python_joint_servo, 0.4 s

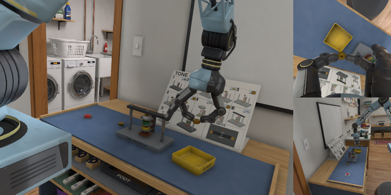R joints 60 33 43 111 -24 50 -113, 593 -240 163, -3 8 -100, -33 94 9, 18, tips 0 -22 158, 30 95 176, 0 19 161, -30 94 176. Torso joints 522. Camera -99 -438 411, 84 48 -26, 52 -85 9
arm.servo_j([1.042, 0.579, 0.756, 1.942, -0.422, 0.865, -1.977])
arm.gripper.move(0.018)
arm.move_thumb(0.000, -0.022, 0.158)
arm.move_index(0.030, 0.095, 0.176)
arm.move_middle(0.000, 0.019, 0.161)
arm.move_ring(-0.030, 0.094, 0.176)
torso.move(0.522)

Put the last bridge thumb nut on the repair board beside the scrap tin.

arm.servo_j([0.980, 0.555, 0.524, 1.944, -0.269, 0.726, -1.388])
arm.gripper.move(0.003)
arm.move_thumb(0.000, -0.015, 0.154)
arm.move_middle(0.000, 0.007, 0.154)
